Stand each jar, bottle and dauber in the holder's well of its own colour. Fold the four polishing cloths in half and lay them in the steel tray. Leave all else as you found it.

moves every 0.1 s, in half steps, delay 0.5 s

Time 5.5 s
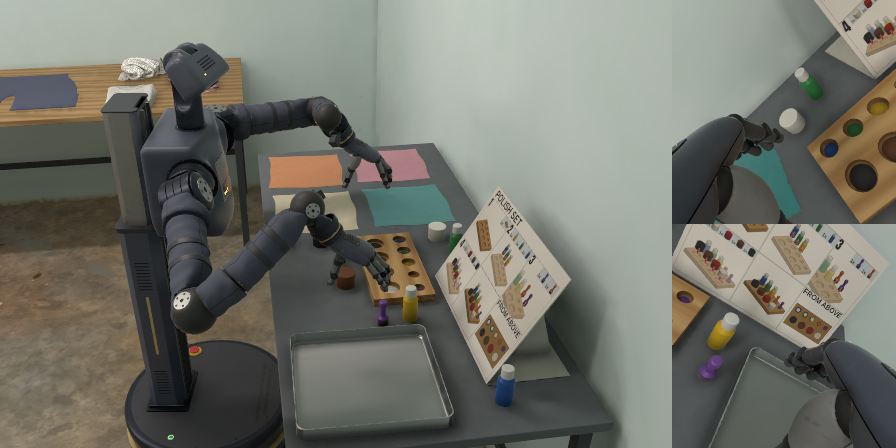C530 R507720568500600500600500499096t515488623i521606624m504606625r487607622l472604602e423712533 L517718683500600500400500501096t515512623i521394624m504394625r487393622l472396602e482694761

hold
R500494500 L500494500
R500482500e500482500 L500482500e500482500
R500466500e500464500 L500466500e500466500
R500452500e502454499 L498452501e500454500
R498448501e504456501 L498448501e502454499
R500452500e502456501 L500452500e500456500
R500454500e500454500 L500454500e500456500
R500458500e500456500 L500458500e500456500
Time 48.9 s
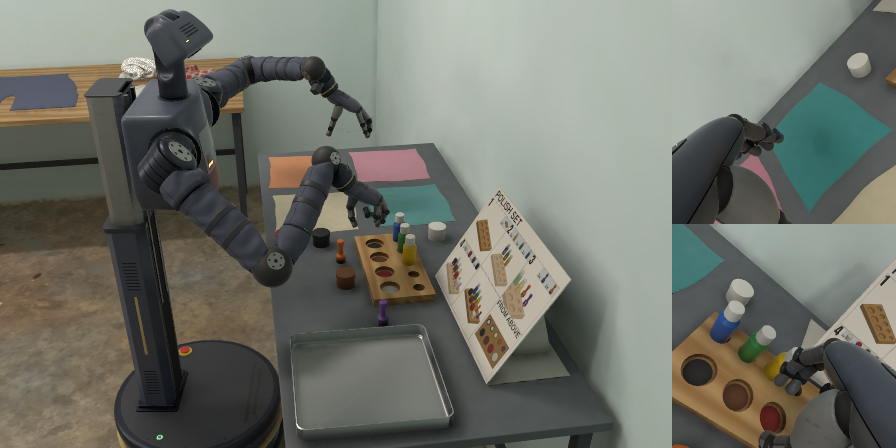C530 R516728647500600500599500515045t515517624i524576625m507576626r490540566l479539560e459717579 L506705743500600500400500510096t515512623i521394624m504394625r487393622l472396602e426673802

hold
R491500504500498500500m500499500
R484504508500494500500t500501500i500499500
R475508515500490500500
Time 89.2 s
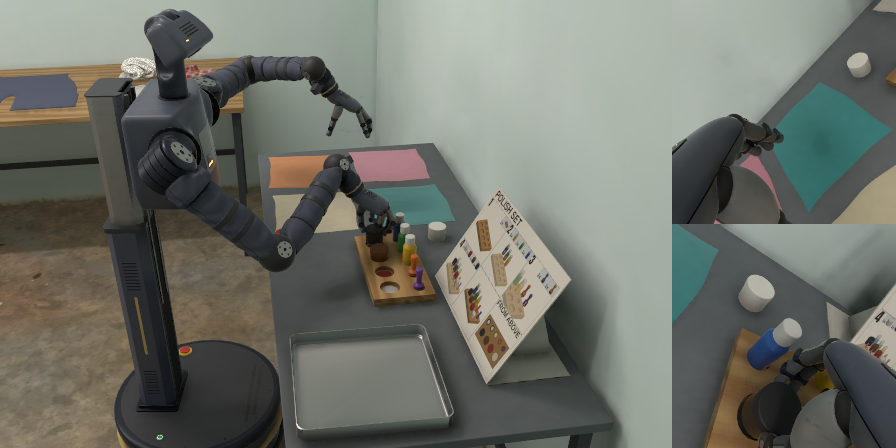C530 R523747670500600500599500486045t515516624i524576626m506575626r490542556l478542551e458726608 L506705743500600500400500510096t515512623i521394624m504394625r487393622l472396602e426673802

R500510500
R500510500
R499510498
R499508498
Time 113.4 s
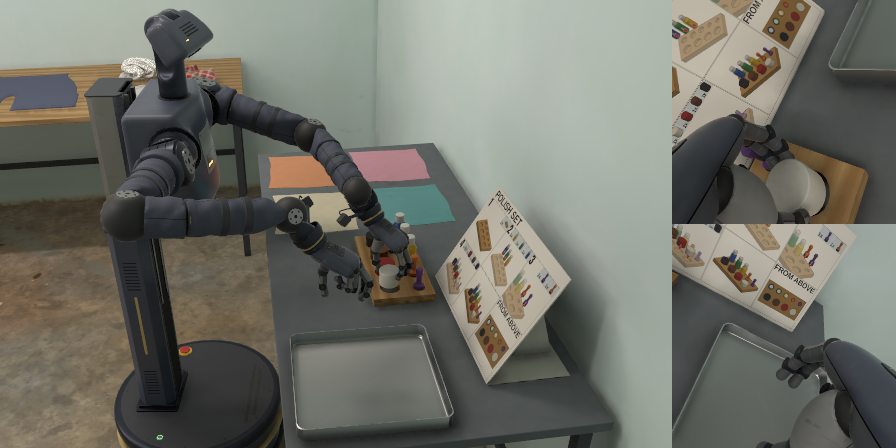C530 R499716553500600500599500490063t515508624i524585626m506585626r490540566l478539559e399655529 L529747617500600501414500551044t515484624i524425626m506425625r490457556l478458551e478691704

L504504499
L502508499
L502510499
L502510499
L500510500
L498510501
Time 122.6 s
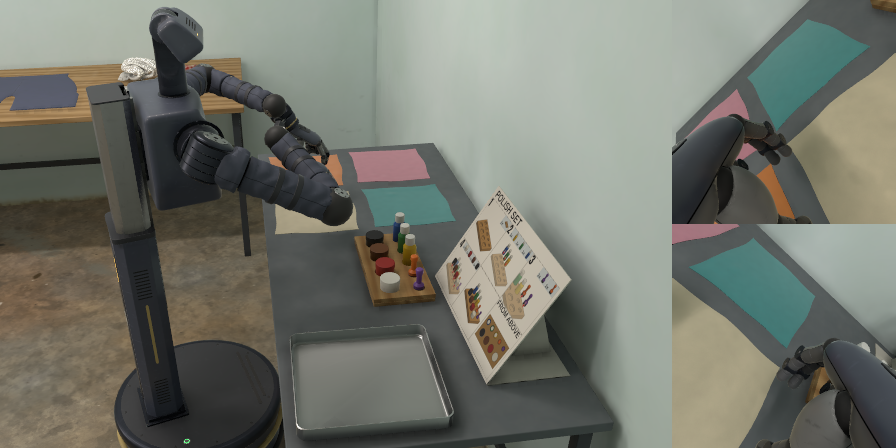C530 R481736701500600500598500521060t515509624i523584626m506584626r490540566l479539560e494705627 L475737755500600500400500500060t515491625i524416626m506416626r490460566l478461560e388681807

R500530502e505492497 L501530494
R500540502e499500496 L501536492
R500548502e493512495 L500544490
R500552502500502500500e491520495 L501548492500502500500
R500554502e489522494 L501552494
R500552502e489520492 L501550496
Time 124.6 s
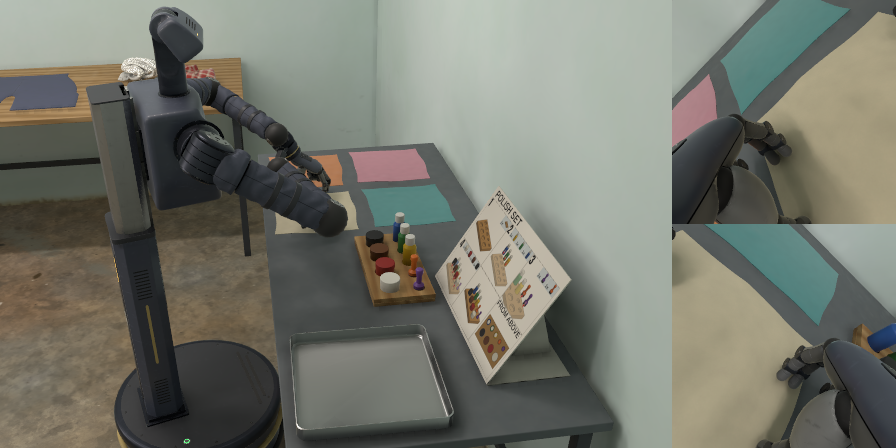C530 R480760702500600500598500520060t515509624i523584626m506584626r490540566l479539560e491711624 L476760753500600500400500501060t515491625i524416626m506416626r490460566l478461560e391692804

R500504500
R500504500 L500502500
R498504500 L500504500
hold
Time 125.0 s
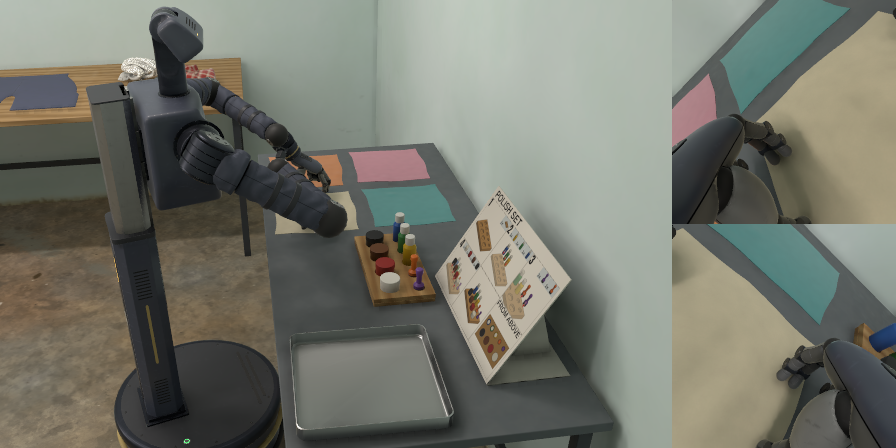C530 R481761702500600500598500520060t515509624i523584626m506584626r490540566l479539560e491712624 L476760753500600500400500501060t515491625i524416626m506416626r490460566l478461560e391692804

R498506500
L500500500
hold
hold
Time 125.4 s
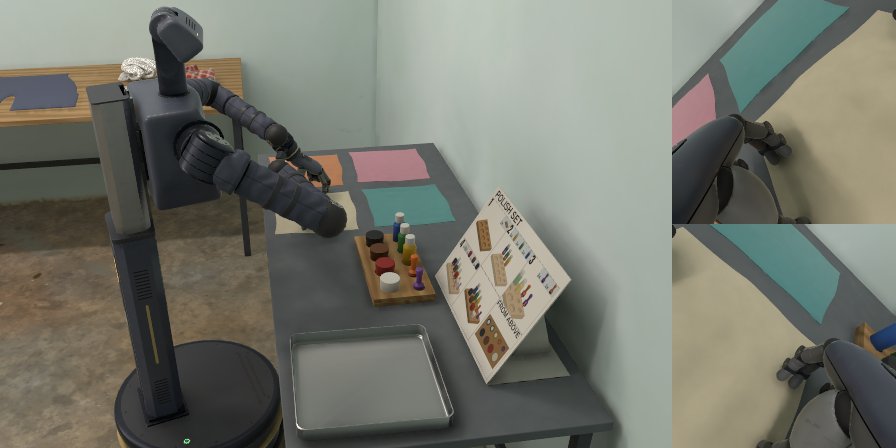C530 R481762702500600500598500520060t515509624i523584626m506584625r490540566l479539560e490712624 L476761753500600500400500501060t515491625i524416626m506416626r490460566l478461560e391692804

L500502500
Ri501500499m501500500
L500504500
hold
L500504500
R500506500i499500501 Lm500499500
L500506502
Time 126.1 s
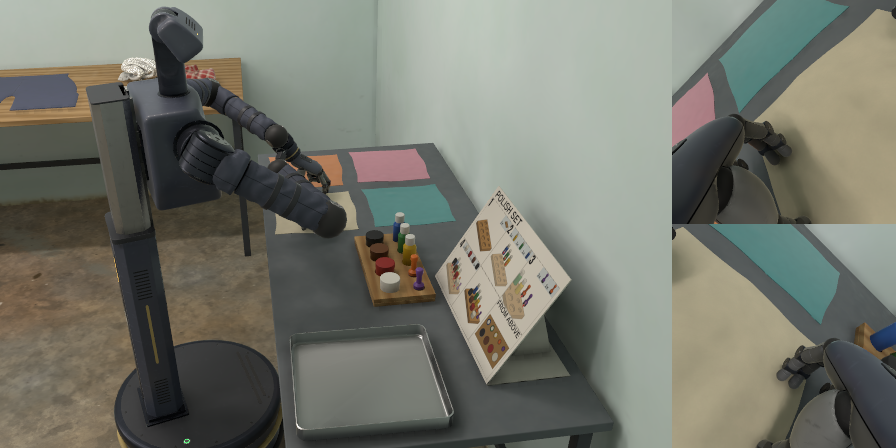C530 R481762702500600500598500520060t515509624i523585626m506584625r490540566l479539560e490712624 L475761753500600500400500501060t515491625i524416626m506416626r490460566l478461560e391692804

Rm500500501 Lm500499500
hold
R498508500
Rm501500501
Rt501500500
R500506498t501505500i500499500m500497500 Lt500495500i499502500m500502500
Rt501518498i500492499m500491498r500500498l500501498 L500506500t501481498i499509499m500509499r500500498l500500498
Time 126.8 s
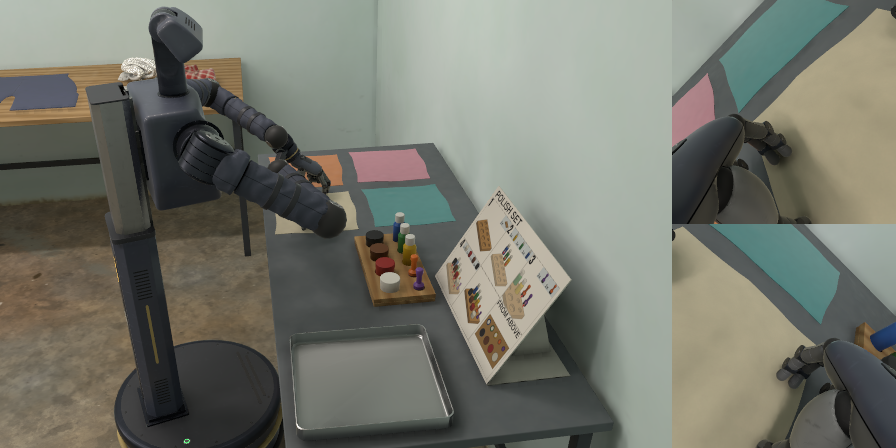C530 R481762702500600500598500520060t515509624i523584626m506584625r490540566l479539560e490712624 L475762753500600500400500501060t515491624i524416626m506416625r490460566l478461560e391693803

R500508500t502531494i499486498m499485497r500500497l501500497 Lt502469494i499515498m500515497r500500497l501500497
Rt502532493i499485498m499484497r500500497l501500497 Lt503466493i499517498m499517497
Ri499486498m500488498r500500497l501500497 L502506502t502477494i499514498m499513498r500500497l501499497
Rt500504500m500494500r500500497 Lt499520504i500496501m500493503r500500502l500500502
Rt499494503i500491499m500498501r500500497l500500498 Lt498527506i501491501m501488503r500500502l500500502
R500498500500500500500i500494500m500499502r500500497l500500498 L498500500500500500500i501488501m501488502r500500503l500501503
Rt499497502i500494500m500498501l500501498 Lt499511501i501490501m501492501r500500502
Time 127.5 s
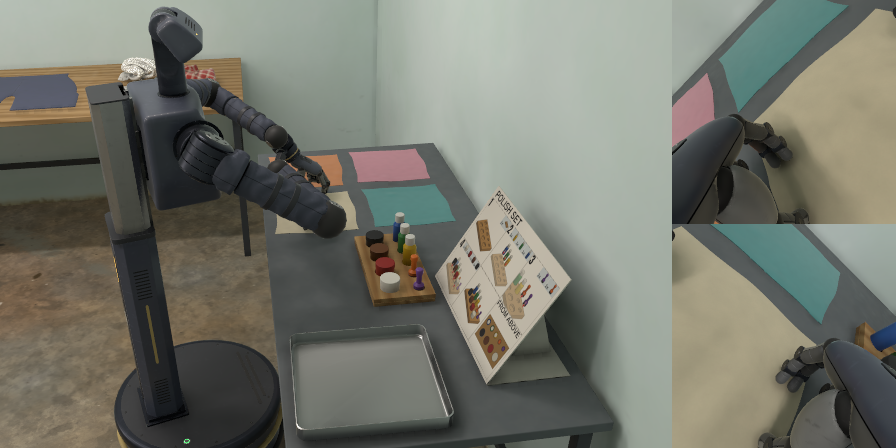C530 R481762702500600500598500520031t516530622i523578625m506573623r490540564l479539557e490712624 L475762753500600500400500501029t516470622i523425625m506427623r490460563l479461557e391693803

R502500500t500501501r500501497l500501498 Lt499508501i500496501m500494501l500500501
Rt500503500i500496500m500497500l500501498 L500502500t499507500i500502500
Rt500504500i500496500m500497500 Lt500507501
Rt500501500i500497500r499501499l500501499 Lt500505500i500503499
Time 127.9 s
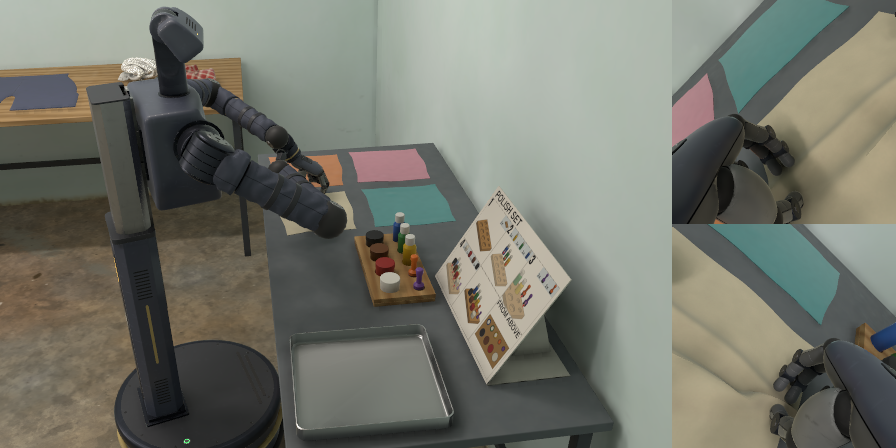C530 R481762702500600500598499520014t516538620i523569624m506565623r490540560l479539555e490712624 L476762753501600500400501501037t516477624i524425625m506426624r490460564l479461558e391693803

Rt499498501i500499500 Lm500499501
Rt499496502m500500501r499502500 Lm500500501
Rt499496502i500501501m500501501r500501501l500500501
Rr500500502l501499502 Lt500501500
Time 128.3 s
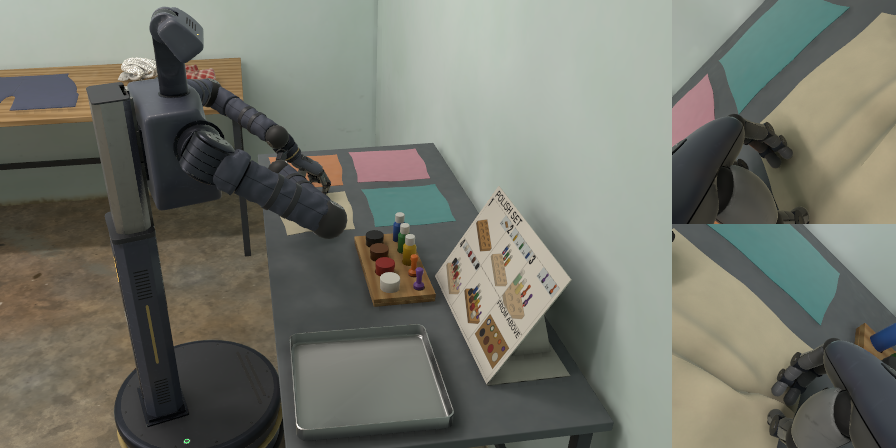C530 R481762702500600501598499520010t516538622i523563624m506562624r491541557l479540552e490712624 L476762753501600500400501501051t515485624i524420626m506420625r490460566l479461559e391693803

Ri500500501m500500501r500499503l501499503 Lm499500500
Rr500499503l501499503 Lt500498500m500501500
R502496500r500499503l500499503 L498498502t500497500
R506492501500498500500 L496494501500498502500m500501500
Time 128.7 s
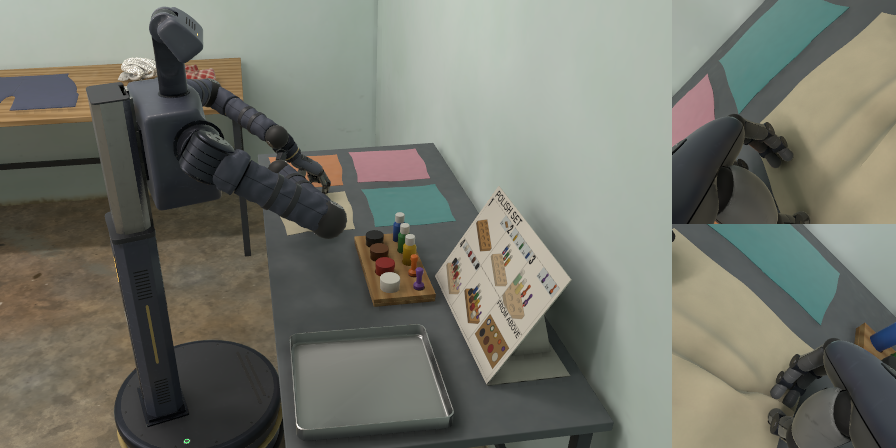C530 R481762702500600501598499520010t515537623i523562624m506561624r490542557l478541551e490712624 L476762753501600500400501501052t515488624i524422625m506420626r490460566l479461559e391693803

R510492502500496500500t500496500i501502500m500502500r500500502l500500502 L492494501500496500500
R514496500500494500500t500491501i501507500m501507500r500500502 L488496500500494500500
R512500500t500487501i500510500m501511500r500499503l501499502
Rt500489500i500509500m500510500r500499503l501499502 L496498499500498500500
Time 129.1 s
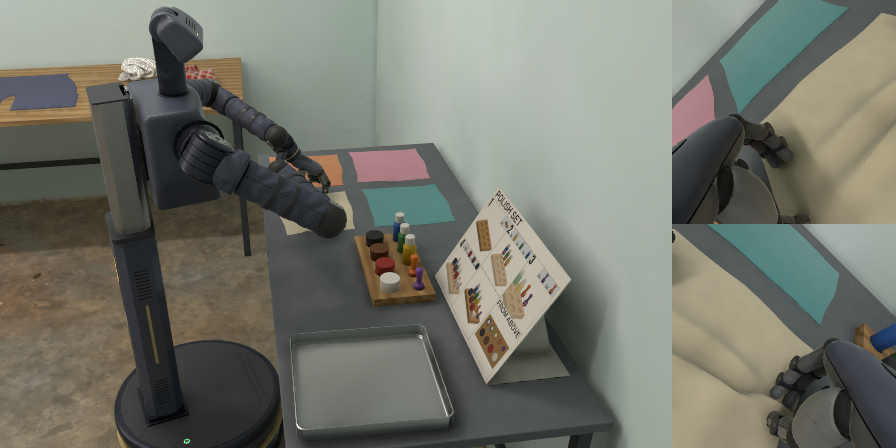C530 R481761702500600500598500520011t515536624i523562625m506561625r490541561l479540555e490712624 L476762753501600500400501501051t515487624i524422625m506420626r490460566l479461559e391693803

Rt500493500r500500502l500500502 L500500500
hold
hold
R500502500 L500502500
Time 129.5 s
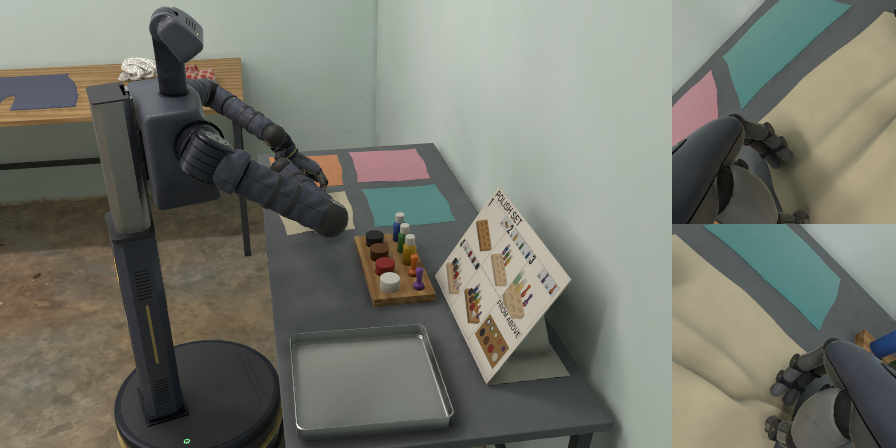C530 R483760703500600500597499523026t515527625i524568625m507567625r490540564l479539557e491711622 L474761753500600499400500498049t515485624i524422625m506421626r490460566l479461559e389692804

R500506500 L500506500
R500508500 L500508500
R500510500 L500508498
R500510500
R500510500498500502500 L498506500500500502500
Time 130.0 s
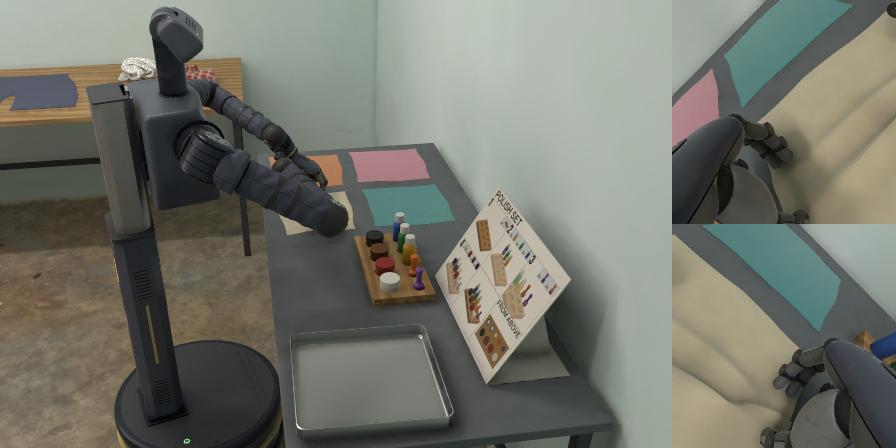C530 R484761703500600501597499523038t515520625i524573625m506573625r490540566l478539559e491711622 L474761753500600499400500498049t515485624i524422625m506421626r490460566l479461559e389693804

Lt501499500m500501500
hold
R500508498t501500500m501501501
L500508500m501501500
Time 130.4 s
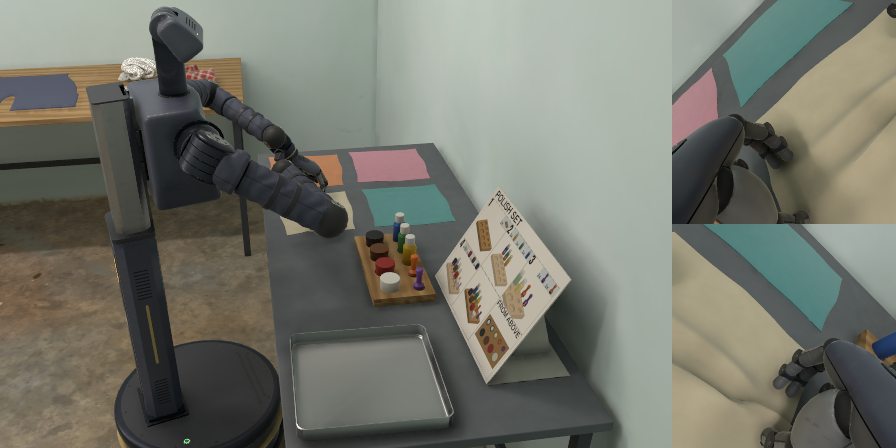C530 R484762703500600501597499523038t514520624i524573625m506573625r490540566l478539559e491711622 L474762753501600500400501498049t514485624i524422625m506421625r490460566l479461559e390693804

Rt501500500
Rt501500500 L498506500
R500508500500500500500
Rt501502500i500498500m500498500 Lt501497500i500502500m500503500
Rt500505500i500495500m500495500 Lt500495500i500505500m500505500
hold
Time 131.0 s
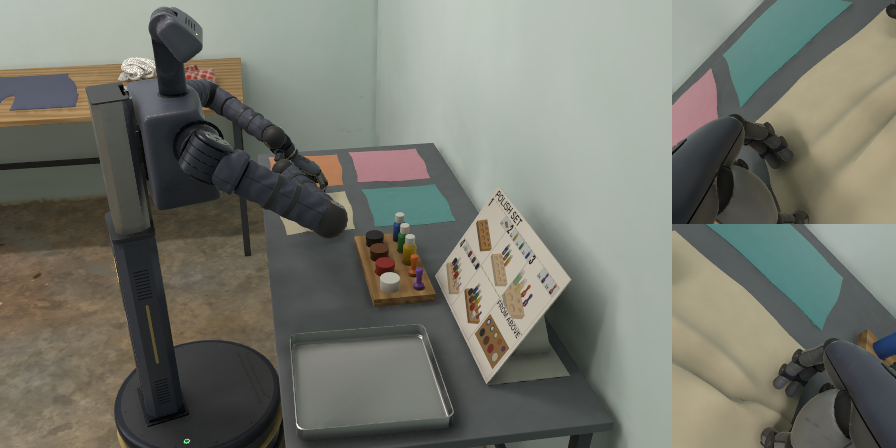C530 R484762703500600500597500523038t515520624i524573625m506573625r490540566l478539559e491711622 L474762753500600500400500498049t515485624i524422625m507421625r490460566l479461559e390693803

Ri500494500m500495500 L498508498t500495500i500504500
Rt501506500i500495500m500495500 Lt500495500i500504500m500505500
R500508498i500495500m500495500 L500508500
Rt501501500i500494500m500499500 Lt501495500i500504500m500505500
Ri500494500 Lt501498500i500504501m500499500
Ri500494500 L498506500t501499500m500499500
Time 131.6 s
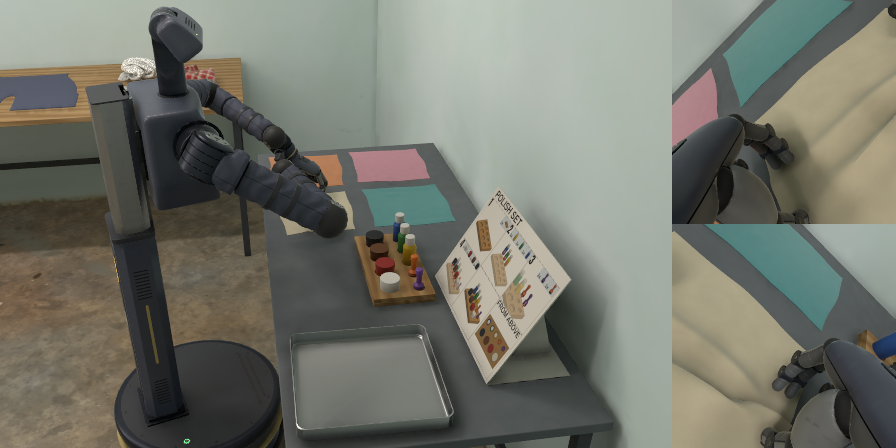C530 R484762703500600500597500523034t514521625i524569625m506571625r490540566l478539559e491711622 L474762753500600500400500498045t515484624i524426625m507423625r490460566l479461559e390693803

Ri500494500 Li500505500
Ri500494500 Li500507500
Ri499493500 L498508500i500507499
R498508500t500508499i499495498m500497499 Lt501485498i499508498m500506499r500500499l500500499
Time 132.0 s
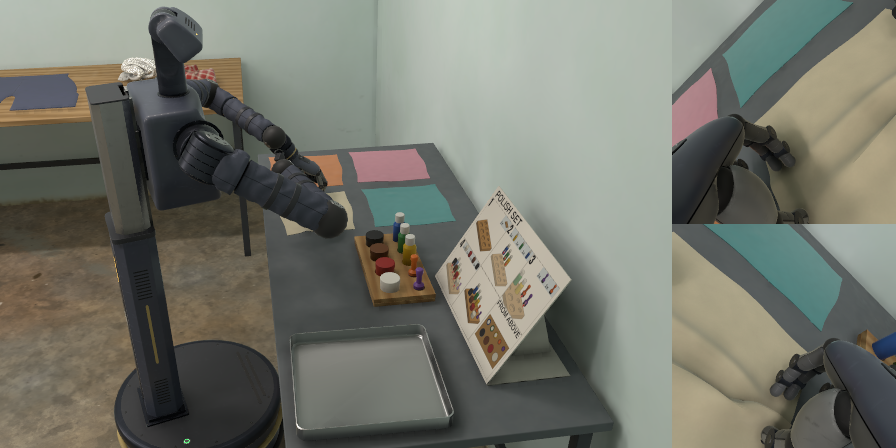C530 R484761703500600500597500523030t515522625i524562626m507570626r490540566l478539559e491711622 L474762753500600500400500498042t514484625i524431625m507424625r490460566l479461559e390693803

Rt502526493i497488494m499489496r500500498l501500498 L496508499t503468492i497516495m499515496r500500497l500500498
Rt504540485i495480490m499481493r500500497 Lt505455482i496523491m499522492l501500497
Rt506542480i495481490m499481492r500500497l501500497 Lt504463483i497521492m499519493r500500497
R502506498t505533483i495483492r500500497 Li498518493m500513496r500500497l501499497
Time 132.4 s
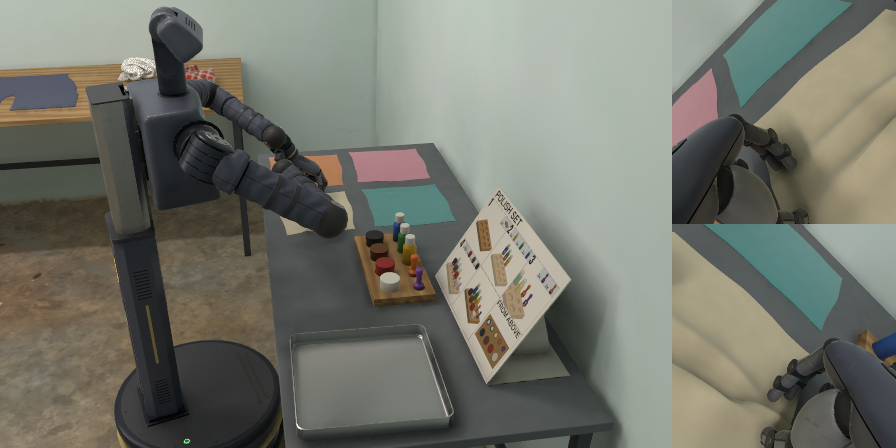C530 R484761703500600501597500523028t515521625i524557626m507569625r490540566l478539559e491711622 L474762753501600500400501498040t515484625i524433626m507424625r490460566l479461559e390693804

R502508498t505533482i494481491m499489495r500500497l501500498 L500504500i497519492m500508498r500500497
Rt505534482m499488495r500500497l500500498 L500506500t502475486i495521491m500509497r500500497l500500498
Rt506535481i493480490m500487494r500500497l500500498 L500506502t502475486i491519492m499511496r500500497l500500498
Rt506536481i493479490m501487494l500500498 L499508504t503474486i491520492m499512496l500500498
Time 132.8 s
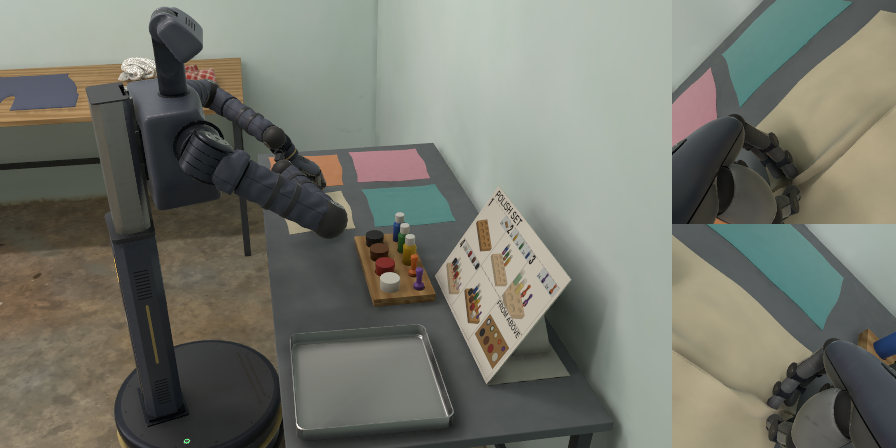C530 R483762703500600500597500523001t515537622i523549623m506556621r490540564l479539558e491711622 L474762753500600499400500498000t517458619i522444623m506441620r490460563l479461557e390693803

Rt506537480i492479489m500486493r500501497l500501498 Li495523490r500499498l500499498
R504512499m497486493l500501498 L499508506t505472485i495525489m500513495
Rt507539479m497485493 Lt504471483i493525489m500513494r499499499l500499499
Rr500501499l500501499 Lt504470482r499499499l500499499
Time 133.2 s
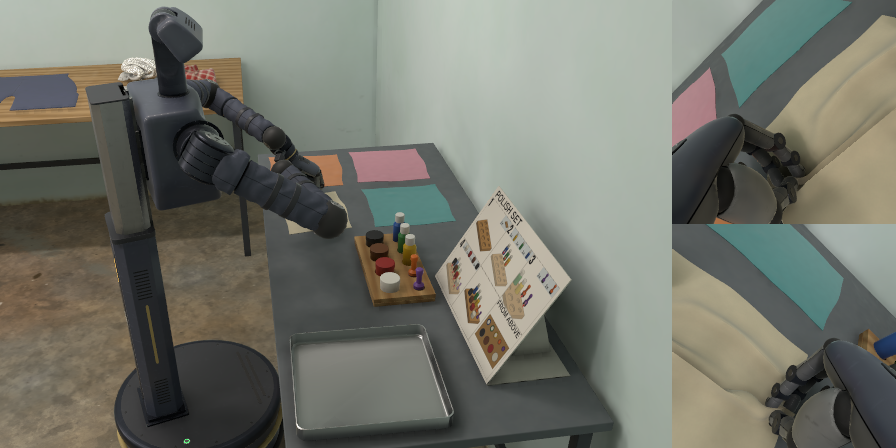C530 R483762703500600501597500523000t514537622i523548624m504554622r490540560l479539555e491711622 L474762752500600499400500498000t516455619i525445624m506444620r491460560l479460554e390693803

R503512496 Lt504468482i492526488m498514493
Rt507540478m499485492r500501499l500501499 Lt503468481r500499499
Rr499501499 Lt503467481i490526487m496514493r500499499
Li490527487m496515492
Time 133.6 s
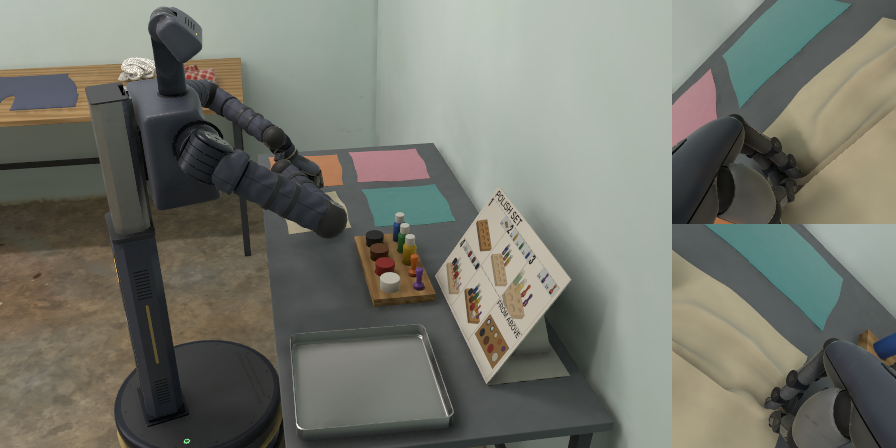C530 R483762703500600501597500523000t514537622i524546624m508553622r490541557l479540552e491711622 L474762752501600499400501498000t516456620i525446626m506446622r491459557l479459552e390693803

Rr500501500 Lt503466480r500499499
hold
Lt503465479m497516492
L496510501m497516491
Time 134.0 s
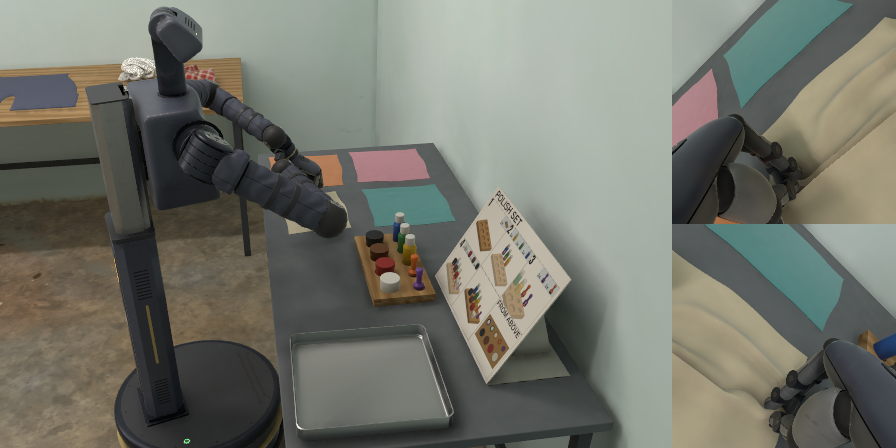C530 R483762703500600501597500523000t514537623i524546624m506553623r490542556l478542551e491711622 L474761753501600500400501498000t518456621i526447627m509447622r490458556l478458551e390693803

R503508496 L496508501
R503504496 L498504502t504465479m498515491
R503498496498500500500m499484491 L498496502
R503490496 L498488502
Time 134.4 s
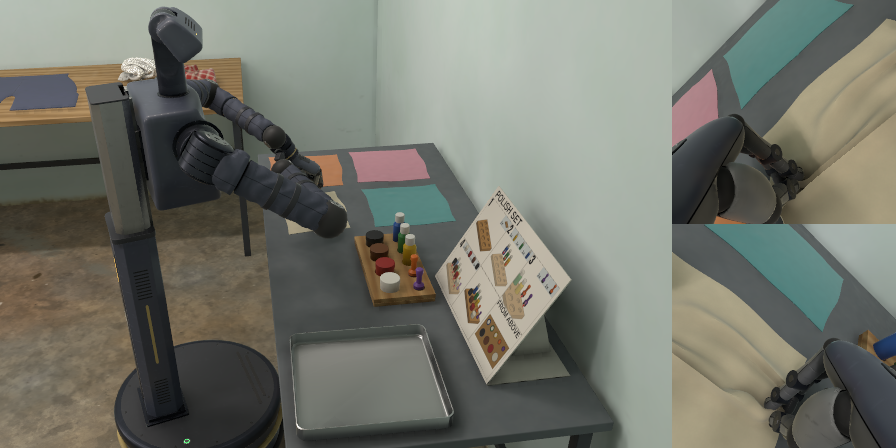C530 R483761703500600501597500523000t514537623i524546624m506553623r490543556l478542551e491711622 L474761752501600500400501498000t518456622i526447626m507448623r490457556l478458551e390693803

R500480498 L500480502t504465478
R500476498 L500474502502500500500i489527486
R500474498 L500474502
R500476498498500500500 L502474502
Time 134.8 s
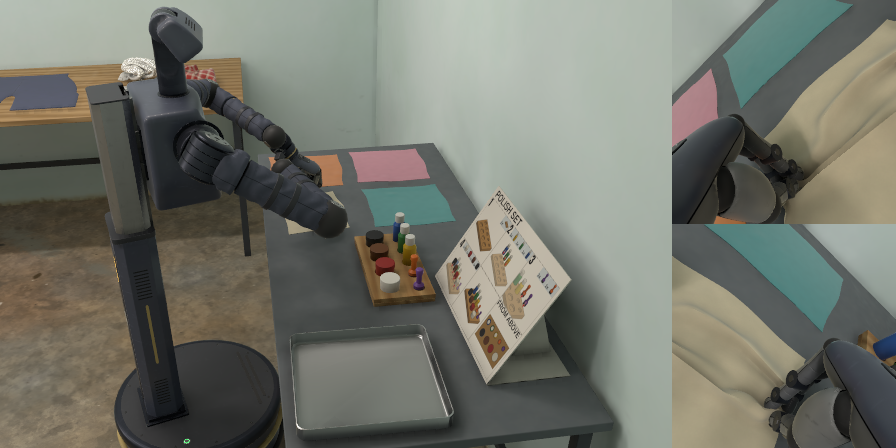C530 R483761703500600500597500523000t513538623i524546624m506553623r490543556l478542551e491711622 L474761752500600499400500498000t517455622i526447627m506452622r490457556l478458551e390693804

R500478498 L502478502t504467479
R502482500t508539478 L500480500t504477484i491520489m499505497
R500486502 L500484500
R500492500 L500490500
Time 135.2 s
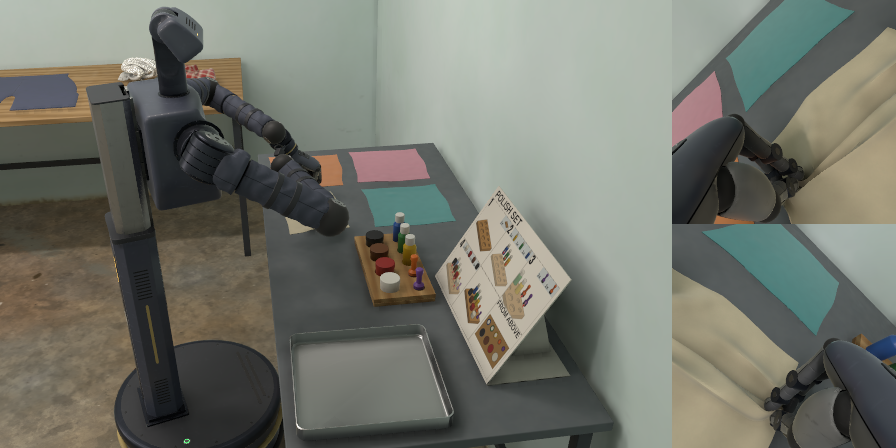C530 R484756703500600500597500523000t513538623i524546624m505553623r490543556l478542551e492710623 L474756752500600500400500498000t517453622i527446627m506453622r490457556l478458551e389691804

R500496500
Li493516491
R500500500 L500500500
Lt504481487i494514492m500503499r500499499l500499499
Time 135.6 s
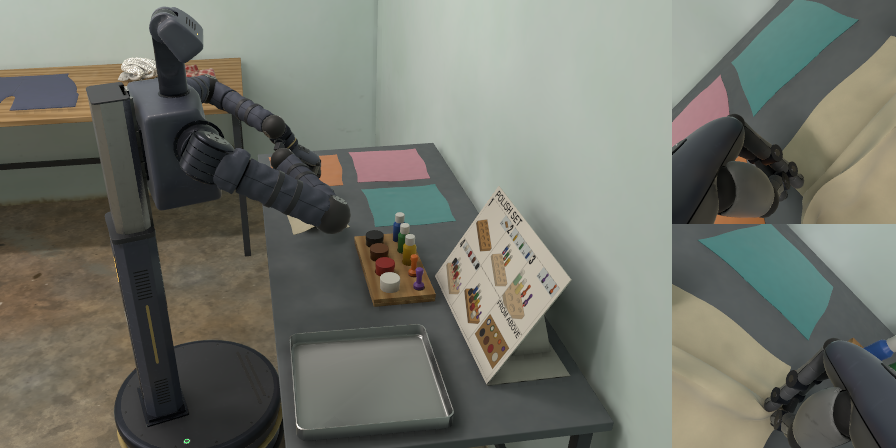C530 R484752703500600499597500523000t513539623i524546624m505553623r490543556l478542551e493708623 L474752753500600500400500498000t516444618i524454624m505458617r490457556l478458551e389689805

Lt502487493i496511493m500499501r500499498
L498500498t502494497i498505495m500494502r500500499l500500499
L496502497t500514504i503489501m500481506r500501502l501502503
L494502497t500534507i505475503m499469509r500502506l501504506
L493504495t498538508i504476503m499473509r500502507l501502507
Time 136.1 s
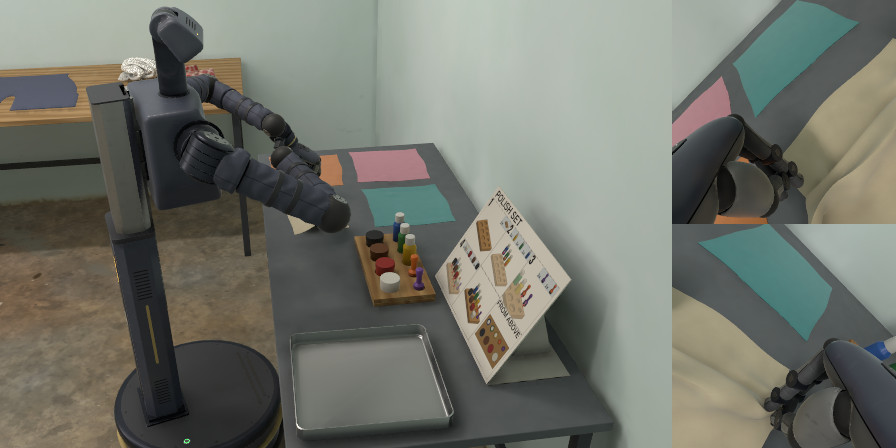C530 R484752703500600499597500523000t513539623i524546624m505553623r490543556l478542551e493708623 L474752753500600500400500498000t516444618i524454624m505458617r490457556l478458551e389689805

L491504495t497538508i504479503m498475509
L489506492t497525503i500487501m500483504l500500503
L489508494t500508500m501493501r500500502
L491510495i498497500l500500502
